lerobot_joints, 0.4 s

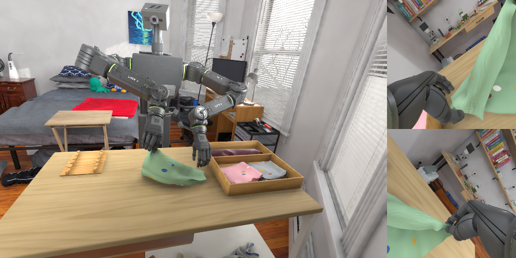R joints 101 17 -116 92 56 -72 82, 593 -56 163, 4 -24 -97, 100 0 5, 0, tips 13 38 103, 19 46 107, 2 42 104, -11 39 102, -23 40 92. L joints 74 42 -97 106 33 -64 89, 555 129 74, 5 -9 -99, -99 -11 -4, 44, tips 13 -11 104, 17 -68 105, 4 -68 105, -11 -68 102, -23 -70 92. Torso joints 732. Base. Camera 1226 -97 499, -89 26 -37, 25 96 8
{"right_j1.pos": 101.5, "right_j2.pos": 16.8, "right_j3.pos": -115.6, "right_j4.pos": 92.1, "right_j5.pos": 56.5, "right_j6.pos": -71.7, "right_j7.pos": 82.4, "right_grip.pos": 0, "right_thumb_x.pos": 12.6, "right_thumb_y.pos": 38.4, "right_thumb_z.pos": 102.6, "right_index_x.pos": 18.6, "right_index_y.pos": 46.1, "right_index_z.pos": 106.6, "right_middle_x.pos": 1.5, "right_middle_y.pos": 41.7, "right_middle_z.pos": 103.8, "right_ring_x.pos": -10.8, "right_ring_y.pos": 38.5, "right_ring_z.pos": 102.0, "right_little_x.pos": -22.6, "right_little_y.pos": 40.2, "right_little_z.pos": 91.6, "left_j1.pos": 74.2, "left_j2.pos": 41.8, "left_j3.pos": -96.9, "left_j4.pos": 105.7, "left_j5.pos": 33.1, "left_j6.pos": -64.4, "left_j7.pos": 88.5, "left_grip.pos": 55, "left_thumb_x.pos": 12.8, "left_thumb_y.pos": -10.9, "left_thumb_z.pos": 104.3, "left_index_x.pos": 17.3, "left_index_y.pos": -68.0, "left_index_z.pos": 105.2, "left_middle_x.pos": 3.6, "left_middle_y.pos": -67.7, "left_middle_z.pos": 105.2, "left_ring_x.pos": -10.8, "left_ring_y.pos": -68.1, "left_ring_z.pos": 102.2, "left_little_x.pos": -22.9, "left_little_y.pos": -69.9, "left_little_z.pos": 91.9, "t1.pos": 732.1, "forward.pos": 0.0, "left.pos": 0.0, "turn_left.pos": 0.0}

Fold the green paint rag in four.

{"right_j1.pos": 101.6, "right_j2.pos": 16.8, "right_j3.pos": -115.5, "right_j4.pos": 92.0, "right_j5.pos": 56.6, "right_j6.pos": -71.9, "right_j7.pos": 82.2, "right_grip.pos": 0, "right_thumb_x.pos": 18.4, "right_thumb_y.pos": 72.0, "right_thumb_z.pos": 79.0, "right_index_x.pos": 15.0, "right_index_y.pos": 19.0, "right_index_z.pos": 92.2, "right_middle_x.pos": 4.1, "right_middle_y.pos": 33.2, "right_middle_z.pos": 99.2, "right_ring_x.pos": -10.8, "right_ring_y.pos": 38.9, "right_ring_z.pos": 102.0, "right_little_x.pos": -22.7, "right_little_y.pos": 40.6, "right_little_z.pos": 91.6, "left_j1.pos": 73.4, "left_j2.pos": 41.1, "left_j3.pos": -96.6, "left_j4.pos": 105.0, "left_j5.pos": 32.7, "left_j6.pos": -63.7, "left_j7.pos": 89.4, "left_grip.pos": 56, "left_thumb_x.pos": 12.9, "left_thumb_y.pos": -10.9, "left_thumb_z.pos": 104.3, "left_index_x.pos": 17.7, "left_index_y.pos": -68.6, "left_index_z.pos": 105.1, "left_middle_x.pos": 3.8, "left_middle_y.pos": -68.2, "left_middle_z.pos": 105.2, "left_ring_x.pos": -10.1, "left_ring_y.pos": -67.5, "left_ring_z.pos": 102.7, "left_little_x.pos": -22.9, "left_little_y.pos": -70.1, "left_little_z.pos": 91.9, "t1.pos": 732.1, "forward.pos": 0.0, "left.pos": -0.2, "turn_left.pos": 0.0}
